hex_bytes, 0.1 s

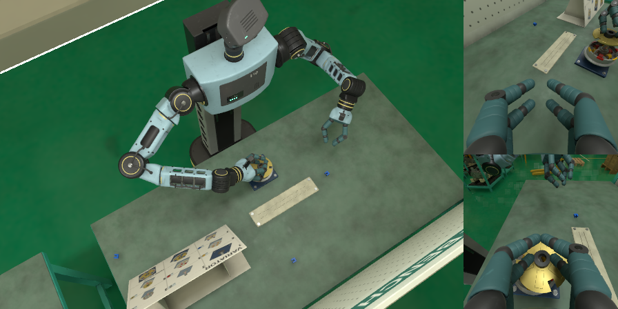R 93 1329 531, 69 52 50, 58 0 -81, 0, tips 19 -7 130, 19 7 130, -19 22 131, -19 -18 132. L 368 1326 626, -31 64 -70, -91 0 41, 17, tips 18 17 131, 19 -17 131, -19 -17 131, -19 16 131. Base. Camera 1463, -2 92 39, 100 2 0

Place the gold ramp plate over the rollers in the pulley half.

802805806800800800FFF800800800800800800800800800800800800800800800800800800D8A800800800800800800800800800800800800800800800
